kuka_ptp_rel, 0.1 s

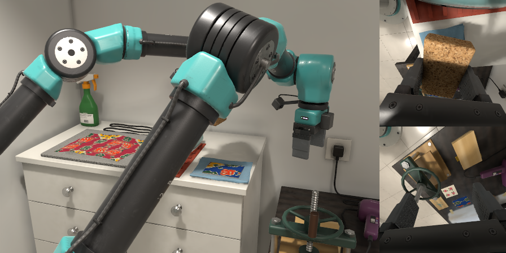R joints 1 29 82 -21 71 -77, 649 -395 148, -1 0 -100, 99 -12 -1, 94. L joints -35 52 56 -17 85 124, 684 -77 188, -1 1 -100, 100 -8 -1, 61. Camera -234 -588 485, 81 50 -31, 52 -85 -1

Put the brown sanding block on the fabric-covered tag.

L: PTP_REL {A1 0.00, A2 1.09, A3 0.22, A4 0.24, A5 -1.26, A6 2.24}
L: GRIP(47.3)
